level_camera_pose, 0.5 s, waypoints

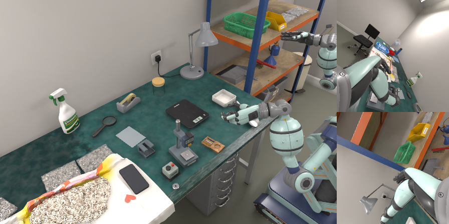R 643 695 1432, -100 -4 -7, -8 26 96, 96, tips 15 -12 123, 21 106 124, 4 106 125, -13 107 122. L 204 730 857, -72 27 64, 65 -5 76, 29, tips 16 -16 110, 16 -76 107, 6 -44 74, -10 -41 66. Camera 1072, -2 65 76, 100 4 0
R661674608400496493492526596096t500500500i500500500m500500500r500500500 L551683464428527564565495576029t500500500i500500500m500500500r500500500

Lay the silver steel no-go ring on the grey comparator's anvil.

L535706450430546554559496581019t501490496i502510497m500501498r500500498
